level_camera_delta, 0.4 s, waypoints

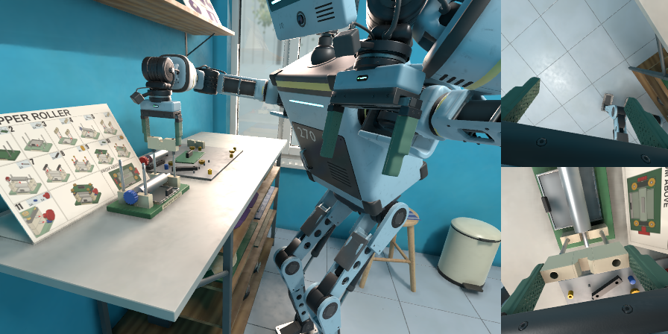R -269 196 821, 0 100 0, -97 -1 26, 99. L 157 103 371, -14 98 -15, -41 8 91, 110. Base. Camera 370, 1 32 95, 100 -4 0

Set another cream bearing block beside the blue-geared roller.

R500516500500500500490 L500500500502501499500 B500500500
